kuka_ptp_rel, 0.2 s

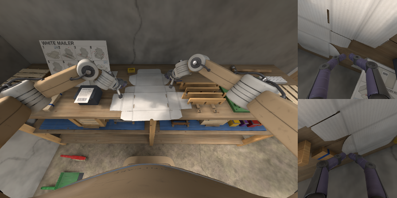R joints 72 13 -69 56 -49 -40 40, 648 -147 63, 62 8 -78, 28 91 32, 5, tips 0 -12 146, 0 10 147. L joints 70 26 -73 86 -63 -47 65, 571 179 60, 62 -5 -79, -33 89 -31, 6, tips 0 12 146, 0 -11 147. Torso joints 471. Base. Head 0 52. Camera 101 1 533, 61 0 -79, 0 -100 0

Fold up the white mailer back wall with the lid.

R: PTP_REL {A1 0.19, A2 -0.69, A3 0.30, A4 -1.04, A5 -0.54, A6 0.27, A7 -0.09}
R: GRIP(5.5)
L: PTP_REL {A1 -0.10, A2 0.08, A3 -0.09, A4 -0.13, A5 0.46, A6 -0.14, A7 -0.14}
L: GRIP(5.6)
